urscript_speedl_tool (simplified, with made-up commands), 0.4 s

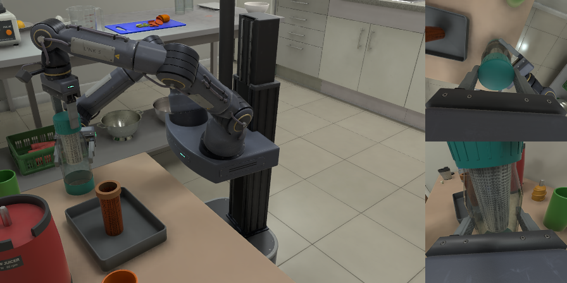R -383 554 899, 22 21 -95, -98 1 -22, 79. L -386 434 911, 0 100 0, -74 0 67, 66. Base. Camera 659, 0 48 88, 100 -1 0

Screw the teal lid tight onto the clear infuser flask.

right: speedl(in_tool([0.000, 0.000, 0.000, 0.00, 0.00, 0.00]), a=5)
right: rq_move(95)
left: speedl(in_tool([0.000, 0.001, 0.000, 0.00, 0.00, 0.34]), a=5)
left: rq_move(124)
set_base([0.000, 0.000, 0.000])
